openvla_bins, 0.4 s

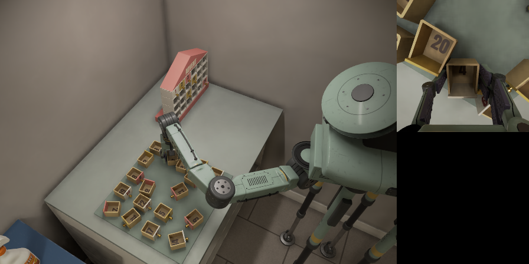R -120 117 1504, 1 64 76, -99 11 -8, 64. Base. Camera 1255, -1 -65 -76

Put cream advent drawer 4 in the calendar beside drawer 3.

128 128 128 128 128 128 85 128 128 128
